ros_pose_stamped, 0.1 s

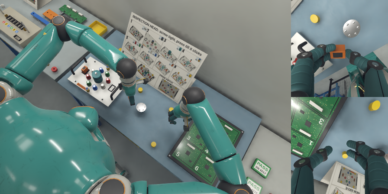R 408 -254 121, 0 0 -100, -59 81 0, 30, tips 0 -24 145, 12 23 147, -12 23 147. L 362 -11 120, 0 -1 -100, -64 -77 1, 21, tips 0 19 144, 12 -16 144, -12 -23 147. Base. Camera 99 -273 897, 36 24 -90, 60 -80 2
right_pose: {position: {x: 0.4078, y: -0.2541, z: 0.1214}, orientation: {x: -0.312, y: 0.950, z: -0.002, w: 0.001}}
right_gripper: {position: 0.0300}
right_thumb: {thumb_x: 0.0000, thumb_y: -0.0240, thumb_z: 0.1453}
right_index: {index_x: 0.0115, index_y: 0.0231, index_z: 0.1466}
right_middle: {middle_x: -0.0115, middle_y: 0.0231, middle_z: 0.1469}
left_pose: {position: {x: 0.3618, y: -0.0115, z: 0.1197}, orientation: {x: 0.941, y: -0.339, z: 0.003, w: 0.006}}
left_gripper: {position: 0.0211}
left_thumb: {thumb_x: 0.0000, thumb_y: 0.0187, thumb_z: 0.1440}
left_index: {index_x: 0.0115, index_y: -0.0156, index_z: 0.1445}
left_middle: {middle_x: -0.0115, middle_y: -0.0233, middle_z: 0.1469}
base: {forward: 0.0000, left: 0.0000, turn_left: 0.000}

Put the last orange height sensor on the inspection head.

right_pose: {position: {x: 0.4075, y: -0.2538, z: 0.1215}, orientation: {x: -0.312, y: 0.950, z: -0.002, w: 0.001}}
right_gripper: {position: 0.0299}
right_thumb: {thumb_x: 0.0000, thumb_y: -0.0236, thumb_z: 0.1455}
right_index: {index_x: 0.0115, index_y: 0.0230, index_z: 0.1467}
right_middle: {middle_x: -0.0115, middle_y: 0.0235, middle_z: 0.1470}
left_pose: {position: {x: 0.3738, y: 0.0434, z: 0.1227}, orientation: {x: 0.870, y: -0.493, z: 0.004, w: 0.002}}
left_gripper: {position: 0.0058}
left_thumb: {thumb_x: 0.0000, thumb_y: 0.0000, thumb_z: 0.1362}
left_index: {index_x: 0.0115, index_y: -0.0086, index_z: 0.1425}
left_middle: {middle_x: -0.0115, middle_y: 0.0007, middle_z: 0.1379}
base: {forward: -0.0001, left: 0.0000, turn_left: 0.000}
